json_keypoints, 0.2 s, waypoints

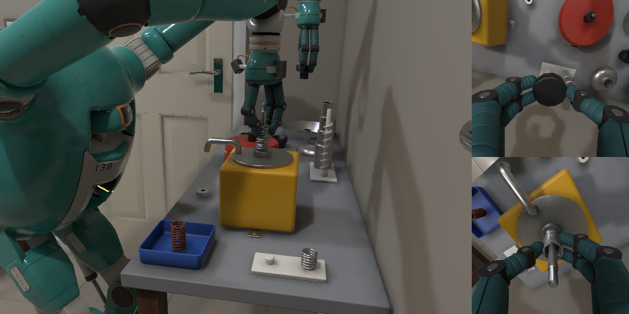R 516 -23 196, 0 -1 -100, 38 92 -1, 17, tips 0 -16 145, 12 18 146, -12 18 146. L 556 239 303, 0 0 -100, -32 95 0, 34, tips 0 26 145, 12 -25 146, -12 -25 146. Camera 690 -731 368, -29 91 -31, 95 31 1
{"right": {"points": [515.5, -21.8, 316.0, 508.6, -39.7, 196.1, 522.5, -5.8, 195.9], "thumb": [0.0, -16.2, 144.8], "index": [11.5, 17.6, 146.5], "middle": [-11.5, 17.6, 146.3]}, "left": {"points": [555.1, 238.9, 423.2, 547.0, 264.2, 303.1, 564.1, 213.2, 303.3], "thumb": [0.0, 26.3, 144.8], "index": [11.5, -24.5, 146.0], "middle": [-11.5, -24.6, 146.1]}}

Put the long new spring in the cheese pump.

{"right": {"points": [515.4, -21.9, 314.9, 511.2, -32.9, 195.0, 519.5, -12.7, 194.8], "thumb": [0.0, -11.2, 142.8], "index": [11.5, 12.6, 144.4], "middle": [-11.5, 12.6, 144.3]}, "left": {"points": [554.6, 238.1, 423.1, 549.3, 257.5, 303.2, 561.6, 219.7, 303.1], "thumb": [0.0, 3.3, 136.7], "index": [11.5, -6.9, 140.7], "middle": [-11.5, -5.7, 140.1]}}
